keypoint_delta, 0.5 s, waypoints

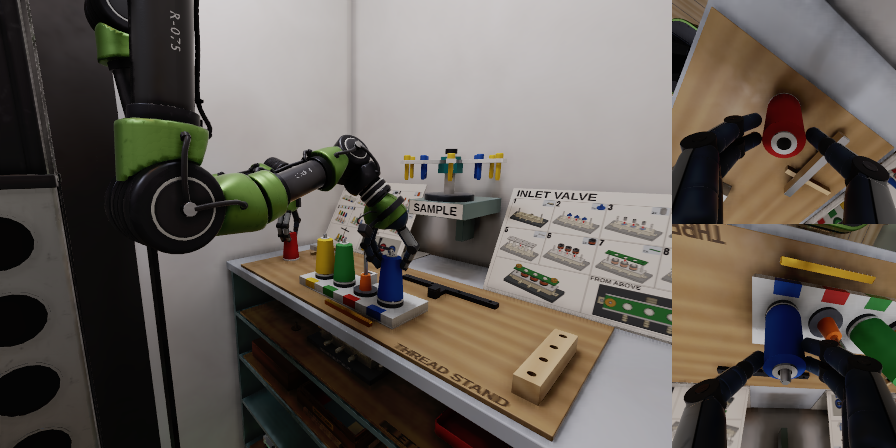R 117 199 638, 18 95 26, -82 -1 57, 38, tips 0 -28 145, 12 27 146, -12 27 147. L -162 232 1061, 0 100 0, 34 0 94, 48, tips 0 33 145, 12 -32 147, -12 -32 147. Base. Camera 327, 0 18 98, 100 1 0

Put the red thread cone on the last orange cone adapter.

R497488496516501490486501511t500491500i500510500m500510500 L500501500496499489504499511t500497500i500509500m500509500 B500500501
